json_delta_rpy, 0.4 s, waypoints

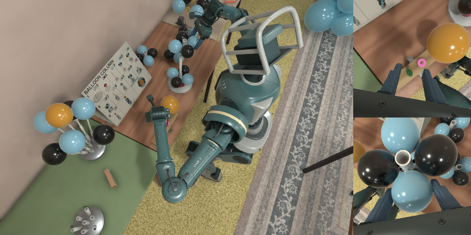R 376 -199 295, 32 30 -90, 68 -73 0, 70. L 363 236 181, 27 -32 -91, -77 -64 0, 39. Base. Camera 54 639 1144, 21 -41 -89, -89 -46 0

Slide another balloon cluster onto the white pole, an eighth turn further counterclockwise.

{"right": {"position": {"x": -0.2, "y": 42.3, "z": 4.6}, "rotation": {"roll": 0.4, "pitch": -0.2, "yaw": 2.1}, "grip": 0.62}, "left": {"position": {"x": -0.1, "y": -0.1, "z": 0.0}, "rotation": {"roll": -0.1, "pitch": 0.0, "yaw": 0.0}}, "base": {"forward": -0.1, "left": 0.0, "turn_left": 0.0}}
